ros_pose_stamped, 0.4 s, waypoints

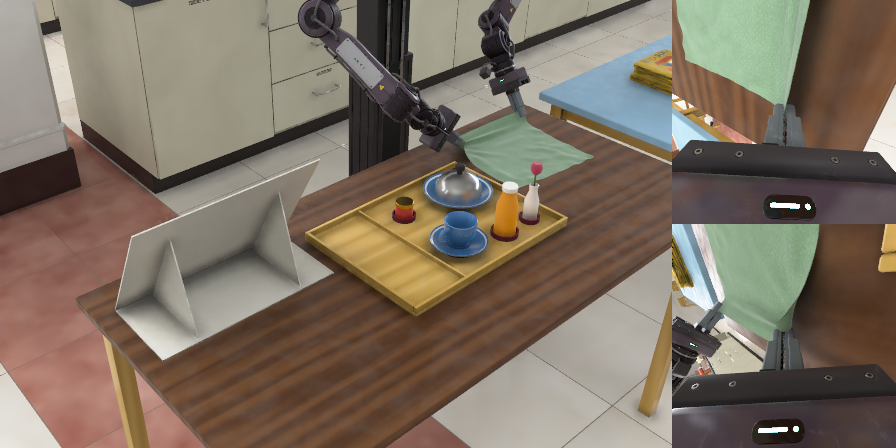R 266 -71 28, 1 77 -64, -5 -64 -77, 2. L 270 194 26, 56 -1 -83, -83 1 -56, 2. Base. Camera 1528 -1578 1062, -63 54 -56, 65 76 -1
right_pose: {position: {x: 0.2657, y: -0.0709, z: 0.0276}, orientation: {x: -0.905, y: 0.026, z: 0.004, w: 0.424}}
right_gripper: {position: 0.0019}
left_pose: {position: {x: 0.2695, y: 0.1938, z: 0.0259}, orientation: {x: -0.671, y: 0.681, z: -0.211, w: 0.206}}
left_gripper: {position: 0.0017}
base: {forward: 0.0000, left: 0.0000, turn_left: 0.000}

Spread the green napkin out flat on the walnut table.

right_pose: {position: {x: 0.2601, y: -0.0719, z: 0.0242}, orientation: {x: -0.906, y: 0.019, z: 0.003, w: 0.423}}
right_gripper: {position: 0.0139}
left_pose: {position: {x: 0.2645, y: 0.1949, z: 0.0224}, orientation: {x: -0.669, y: 0.683, z: -0.209, w: 0.206}}
left_gripper: {position: 0.0217}
base: {forward: 0.0000, left: -0.0001, turn_left: 0.000}
